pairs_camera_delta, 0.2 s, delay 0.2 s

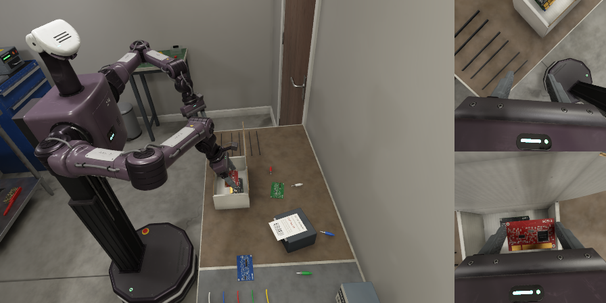R 24 101 1092, 49 65 58, 1 66 -75, 89. L -128 -122 1283, 33 86 38, -74 49 -45, 60. Base. Camera 929, -9 -75 -66

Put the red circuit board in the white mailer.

R: position x=+4 y=-34 z=+39 rotation rx=+0.3 ry=+0.3 rz=-0.4 grip=-6 | L: position x=+0 y=+0 z=+0 | base forward=+0 left=+0 turn_left=+0.0
